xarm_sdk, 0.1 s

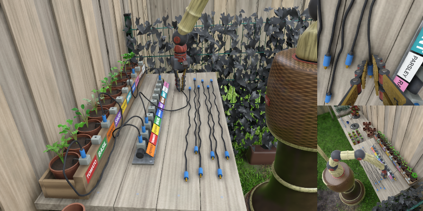R 587 -283 21, 3 -6 -100, 93 36 0, 12. Base. Camera 524 1026 579, 13 -88 -45, -99 -11 -7
arm.set_servo_cartesian([586.8, -283.3, 20.7, 180.0, 4.0, 111.3])
arm.set_gripper_position(78)
base.move(0.0, 0.0, 0.0)

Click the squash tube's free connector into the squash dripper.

arm.set_servo_cartesian([586.3, -283.5, 25.1, 180.1, 4.0, 111.3])
arm.set_gripper_position(0)
